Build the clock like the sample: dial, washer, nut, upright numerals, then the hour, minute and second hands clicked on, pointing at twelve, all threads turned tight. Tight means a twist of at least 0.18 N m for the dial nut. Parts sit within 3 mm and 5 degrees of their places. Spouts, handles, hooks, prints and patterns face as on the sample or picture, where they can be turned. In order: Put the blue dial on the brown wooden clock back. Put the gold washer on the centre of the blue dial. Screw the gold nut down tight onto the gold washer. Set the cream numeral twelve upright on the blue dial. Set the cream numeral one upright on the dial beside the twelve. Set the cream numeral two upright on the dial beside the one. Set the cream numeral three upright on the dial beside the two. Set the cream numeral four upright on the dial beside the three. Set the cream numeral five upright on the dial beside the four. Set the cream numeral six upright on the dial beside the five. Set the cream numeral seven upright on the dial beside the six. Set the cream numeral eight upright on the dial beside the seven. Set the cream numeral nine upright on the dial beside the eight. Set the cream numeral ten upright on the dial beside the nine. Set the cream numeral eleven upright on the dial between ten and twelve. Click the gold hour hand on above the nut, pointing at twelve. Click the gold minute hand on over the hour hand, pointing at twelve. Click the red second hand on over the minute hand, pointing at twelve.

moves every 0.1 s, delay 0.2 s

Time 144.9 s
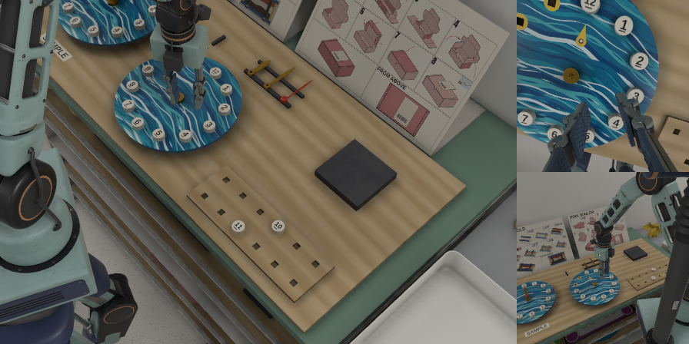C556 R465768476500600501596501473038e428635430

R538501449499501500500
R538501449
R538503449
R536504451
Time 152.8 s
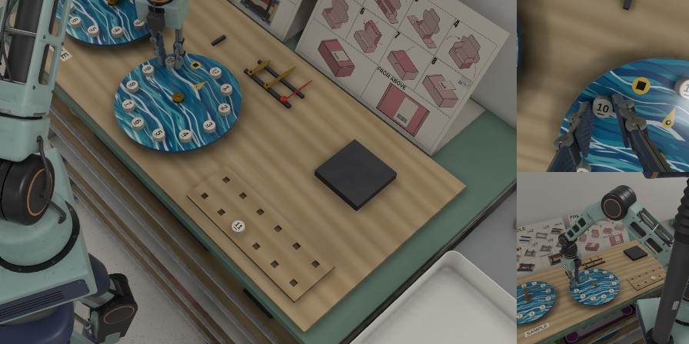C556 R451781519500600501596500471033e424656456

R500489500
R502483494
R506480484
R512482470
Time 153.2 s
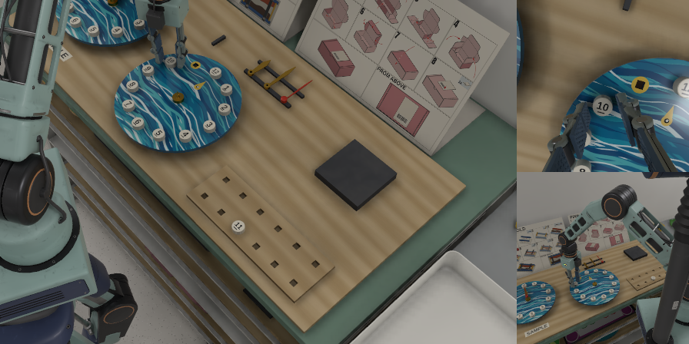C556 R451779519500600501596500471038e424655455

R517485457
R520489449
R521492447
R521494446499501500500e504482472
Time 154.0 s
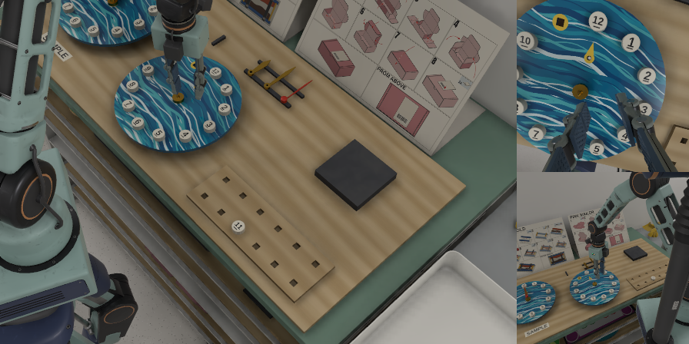C556 R464768483500600501595500470038e427637433

R521501446
R521502447
R522503445499501501500
R521503447
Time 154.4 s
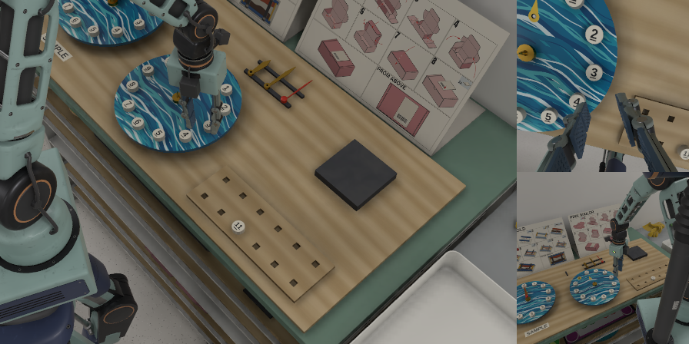C556 R473768460500600501595500470038e430632421

R521505446
R520507447
R521510447
R518514453
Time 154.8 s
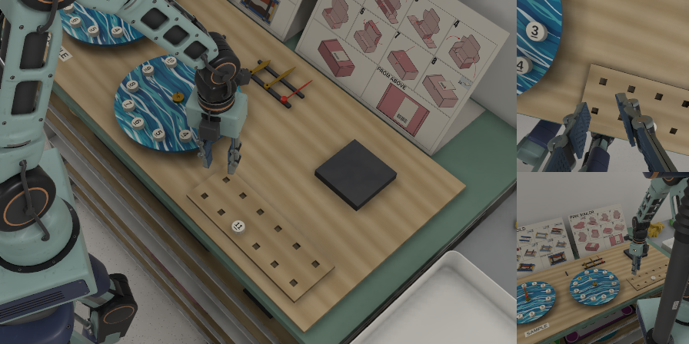C556 R482770436499600501595501469038e435631412

R513518466
R508519479e517509502
R504516492
R501510499
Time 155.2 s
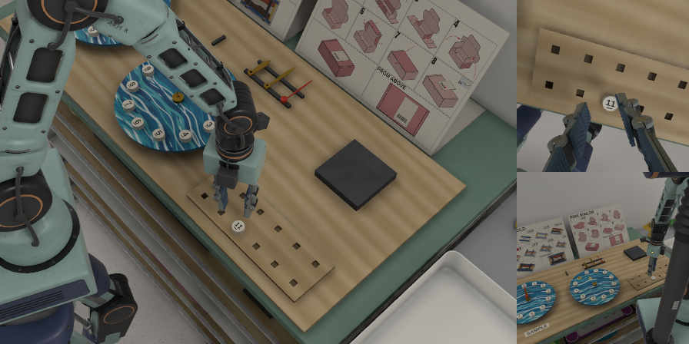C556 R489776416499600501595501469038e443632406

R500505500
hold
hold
R498506500500501500500
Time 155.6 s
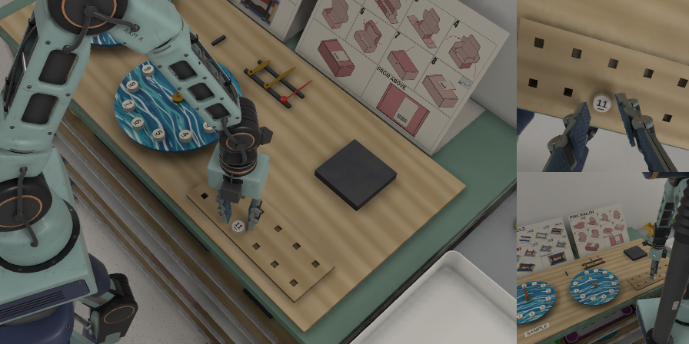C556 R490781414500600500595500469038e447635407

R497512499500501499500
R497514499
R499511499
R500507499
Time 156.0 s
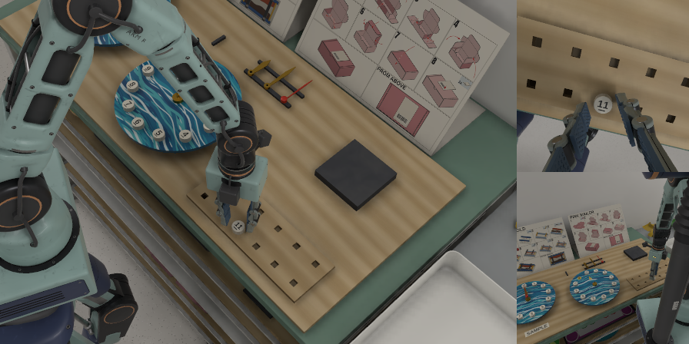C556 R489783414500600500595500469038e449636408

R500502500
hold
hold
R500500500500501500462
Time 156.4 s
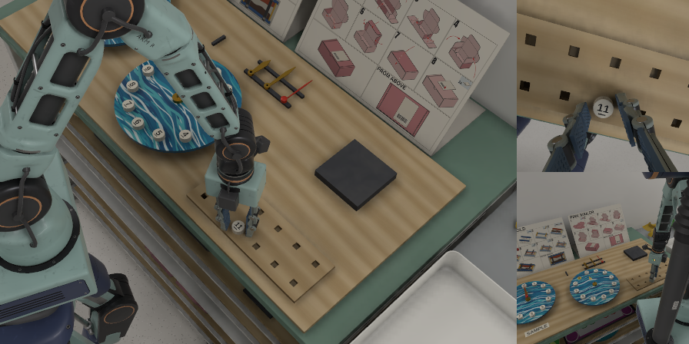C556 R489786413500600500595500468038e451638409

hold
R500500500500500500500
hold
hold
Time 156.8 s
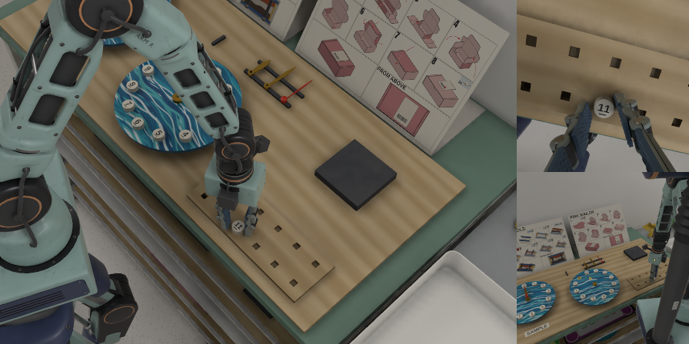C556 R489786413500600500595500468029e451638409

hold
R500499500
R500493500
R500486501
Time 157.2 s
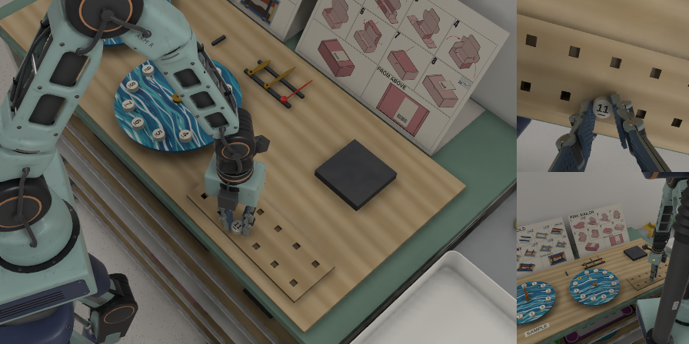C556 R489786413500600500595499468024e451638409

R498478508
R496473519
R491474537
R488477551
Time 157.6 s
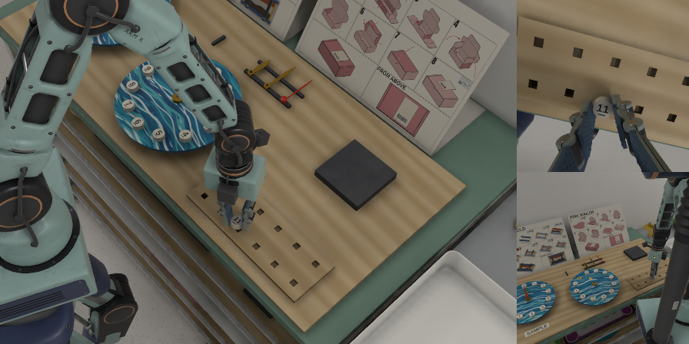C556 R489780415501600500595499468024e446635408

R486482559
R485487562
R485491561
R485493562
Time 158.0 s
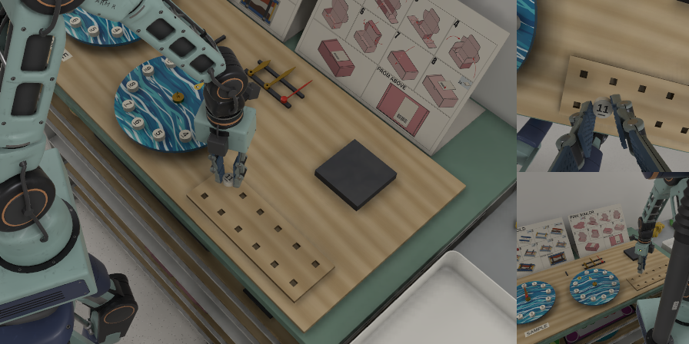C556 R484770435501600500595499468024e435631413

R485496561
R485497563e494511530
R485499563
R485500563
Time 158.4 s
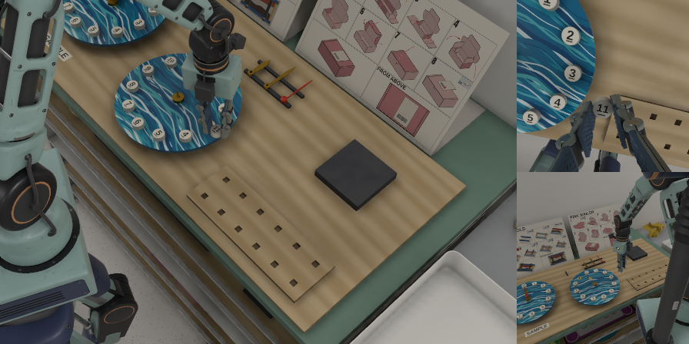C556 R478767462500600499595500468024e432634423

R485502561
R485504561
R485507562
R486510559
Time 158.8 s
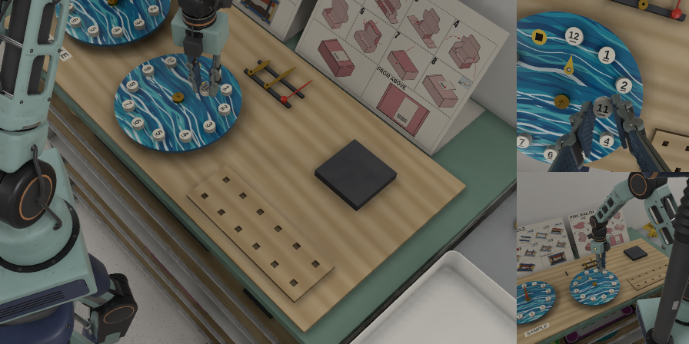C556 R472767489500600499595500468024e430641437

R488514549
R491518534
R497518516
R500515505
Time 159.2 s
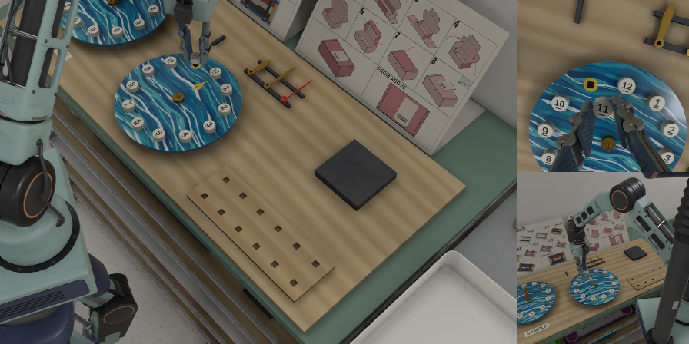C556 R466771514500600499595500468024e430653452

R501509500
R500503499
hold
hold
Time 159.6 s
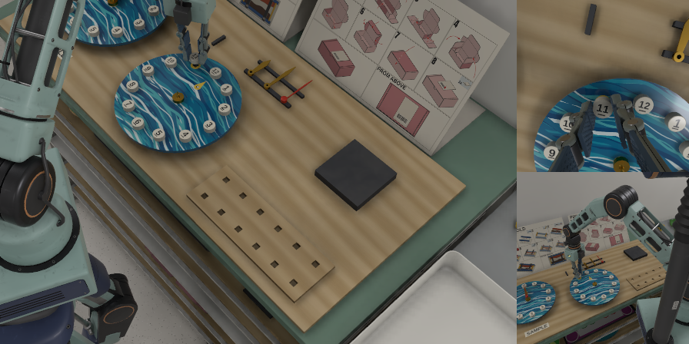C556 R465777519500600500595500468024e430658455

R500502499499501499500
R500505499
R499506500
R500507500
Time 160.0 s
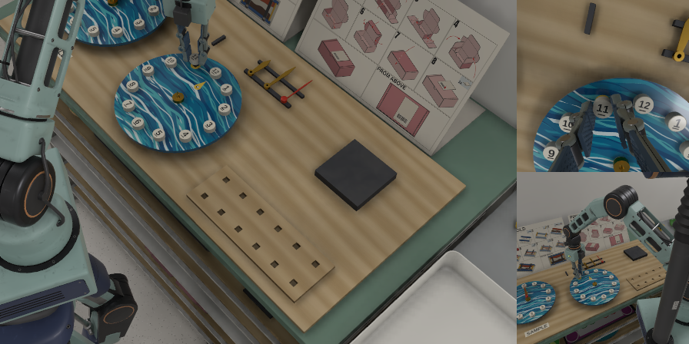C556 R465777518500600500595500468024e430658456

R500507500
R500508500
R500510499
R500510499
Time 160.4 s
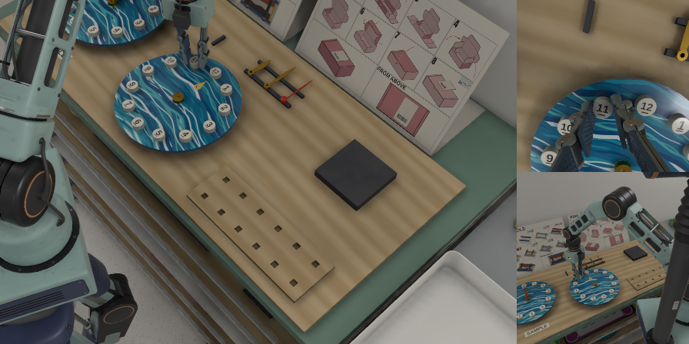C556 R465780518501600500594499467024e430659457

R500509499
R500508500
R500505500
R500501500
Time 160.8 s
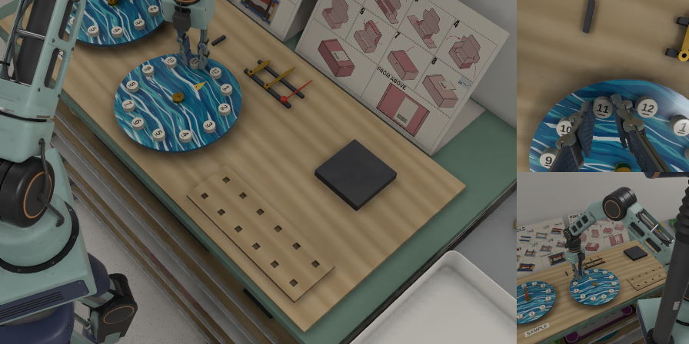C556 R465781518501600500594499467024e430660457

hold
R500500499
hold
hold
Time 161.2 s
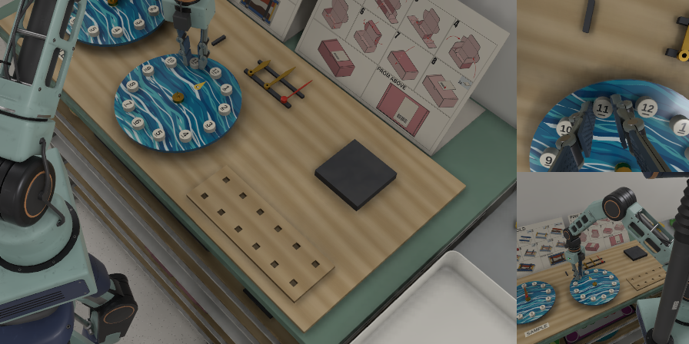C556 R465781518501600500594499467024e430659457

R500500500499501500510
R500500500499501500506
R500500500500500500500
hold
R500496500
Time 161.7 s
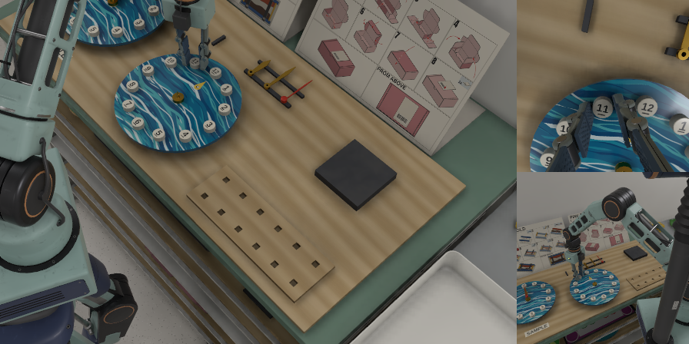C556 R465781518501600499594499466034e430660457

R500489500
R503481500500496500500
R507477500500490500500
R514477500500480500500
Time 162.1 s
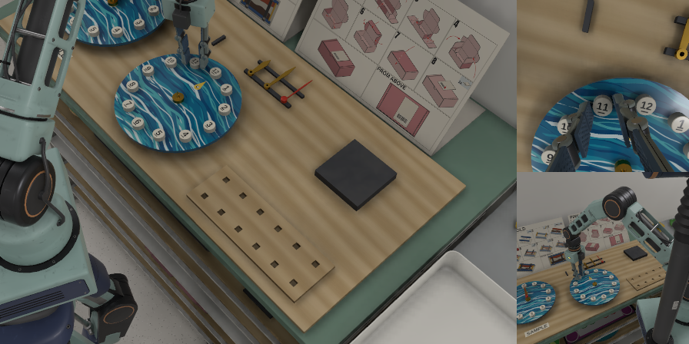C556 R465779518501600499594499467030e430658456

R523479500500469500500e514497491
R530486499500462501500e520503493
R533493498500460501500
R534499498500459501500
